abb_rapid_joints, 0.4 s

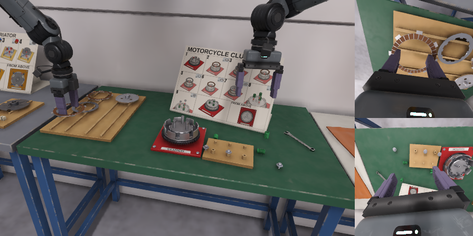R joints -13 57 -36 122 -73 -51 114, 147 -286 222, -11 -1 -99, -17 99 0, 94. L joints -2 60 -64 94 -26 -33 2, 165 369 81, -1 0 -100, 100 1 -1, 67. Torso joints 756. Base. Camera -579 -187 488, 87 17 -46, 20 -98 3
T_ROB_R: MoveAbsJ [-12.9,56.5,-35.7,122.1,-73.0,-51.0,113.9], vmax, fine, tool0;
T_ROB_R: g_MoveTo 94.0;
T_ROB_L: MoveAbsJ [-1.8,60.3,-63.6,93.9,-25.7,-33.3,1.7], vmax, fine, tool0;
T_ROB_L: g_MoveTo 67.3;
Set_torso [756.4];
Set_base [0.0,0.0,0.0];

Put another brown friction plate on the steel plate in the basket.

T_ROB_R: MoveAbsJ [-12.9,56.5,-35.7,122.1,-73.1,-51.1,113.9], vmax, fine, tool0;
T_ROB_L: MoveAbsJ [-0.8,54.5,-62.9,103.1,-32.3,-46.9,8.8], vmax, fine, tool0;
T_ROB_L: g_MoveTo 71.5;
Set_base [-0.1,0.1,0.0];
